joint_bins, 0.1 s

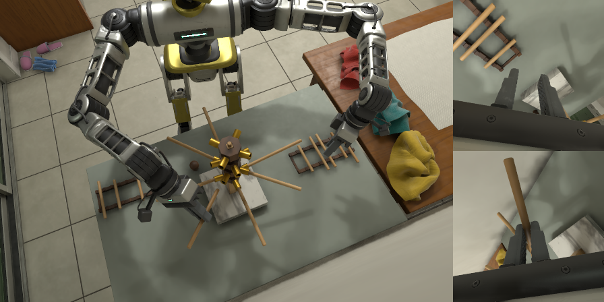R joints 84 21 -63 69 -103 66 69, 640 -27 264, 47 51 -72, -24 -71 -66, 9. L joints 90 75 -86 94 106 -77 -110, 464 363 173, 20 -35 -92, 76 -53 36, 30. Torso joints 338. Base. Camera 810 37 1005, -42 2 -91, 12 99 -4

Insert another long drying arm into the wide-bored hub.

125 131 128 135 127 126 133 0 128 128 128 128 128 128 128 69 128 128 128 128
